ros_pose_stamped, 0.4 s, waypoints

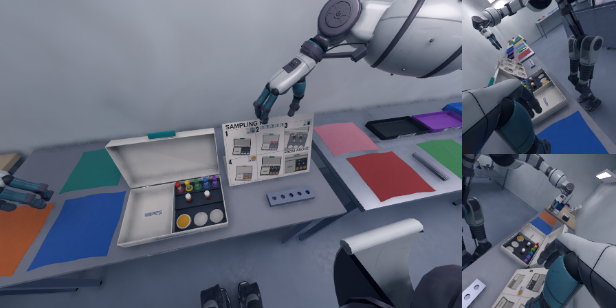R 506 -271 368, 0 -3 -100, -5 100 -3, 78, tips 21 9 153, 30 107 155, 6 107 155. L 434 502 254, 0 0 -100, 6 100 0, 58, tips 21 -19 154, 30 -97 155, 6 -97 155. Base. Head -14 50. Camera 130 -17 673, 62 -16 -77, -24 -97 0
right_pose: {position: {x: 0.5061, y: -0.2707, z: 0.3676}, orientation: {x: 0.026, y: -1.000, z: 0.015, w: 0.003}}
right_gripper: {position: 0.0778}
right_thumb: {thumb_x: 0.0214, thumb_y: 0.0088, thumb_z: 0.1534}
right_index: {index_x: 0.0297, index_y: 0.1068, index_z: 0.1547}
right_middle: {middle_x: 0.0062, middle_y: 0.1073, middle_z: 0.1549}
left_pose: {position: {x: 0.4336, y: 0.5021, z: 0.2541}, orientation: {x: -0.032, y: -0.999, z: -0.001, w: 0.000}}
left_gripper: {position: 0.0584}
left_thumb: {thumb_x: 0.0214, thumb_y: -0.0186, thumb_z: 0.1536}
left_index: {index_x: 0.0302, index_y: -0.0974, index_z: 0.1549}
left_middle: {middle_x: 0.0059, middle_y: -0.0973, middle_z: 0.1546}
base: {forward: 0.0000, left: 0.0000, turn_left: 0.000}
head: {pan: -0.244, tilt: 0.873}

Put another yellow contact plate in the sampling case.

right_pose: {position: {x: 0.5061, y: -0.2718, z: 0.3673}, orientation: {x: 0.026, y: -1.000, z: 0.014, w: 0.003}}
right_gripper: {position: 0.0779}
right_thumb: {thumb_x: 0.0210, thumb_y: 0.0089, thumb_z: 0.1534}
right_index: {index_x: 0.0297, index_y: 0.1070, index_z: 0.1547}
right_middle: {middle_x: 0.0063, middle_y: 0.1075, middle_z: 0.1549}
left_pose: {position: {x: 0.4336, y: 0.5011, z: 0.2546}, orientation: {x: -0.032, y: -0.999, z: -0.001, w: 0.000}}
left_gripper: {position: 0.0582}
left_thumb: {thumb_x: 0.0213, thumb_y: -0.0187, thumb_z: 0.1536}
left_middle: {middle_x: 0.0060, middle_y: -0.0972, middle_z: 0.1546}
base: {forward: 0.0094, left: -0.0625, turn_left: 0.051}
head: {pan: -0.245, tilt: 0.873}
